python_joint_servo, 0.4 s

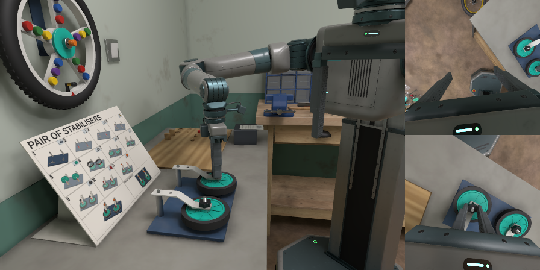R joints 82 35 -92 112 81 -86 -79, 548 -142 76, 0 0 -100, 41 91 0, 28. L joints 107 52 -89 107 104 -100 71, 562 301 304, 0 0 -100, 26 -97 0, 128. Torso joints 679. Base. Camera 978 519 442, -48 -83 -29, -86 51 -4
right.servo_j([1.439, 0.615, -1.613, 1.948, 1.422, -1.504, -1.379])
right.gripper.move(0.028)
left.servo_j([1.864, 0.906, -1.561, 1.868, 1.810, -1.745, 1.243])
left.gripper.move(0.128)
torso.move(0.679)
base.move(0.000, 0.000, 0.000)

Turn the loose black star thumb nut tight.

right.servo_j([1.424, 0.615, -1.591, 1.945, 1.419, -1.521, -0.952])
right.gripper.move(0.001)
